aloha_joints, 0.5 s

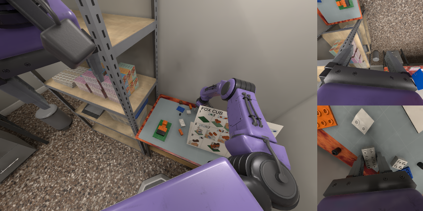R joints 98 37 3 57 0 -47 -28, 515 -532 20, 0 0 -100, -23 97 0, 41. L joints 161 27 78 98 87 135 -135, 328 79 621, 26 14 -96, -45 89 1, 94. Torso joints 826. Base. Camera 122 -26 756, 59 -21 -78, -34 -94 0
[2.803, 0.464, 1.369, 1.704, 1.523, 2.353, -2.363, 1.00, 1.713, 0.643, 0.050, 0.995, 0.005, -0.815, -0.494, 0.43, 0.826, 0.000, 0.000, 0.000]

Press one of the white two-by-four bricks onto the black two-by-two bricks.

[2.803, 0.464, 1.369, 1.703, 1.523, 2.353, -2.363, 1.00, 1.709, 0.643, 0.053, 0.991, 0.007, -0.816, -0.494, 0.01, 0.826, 0.000, 0.000, 0.000]
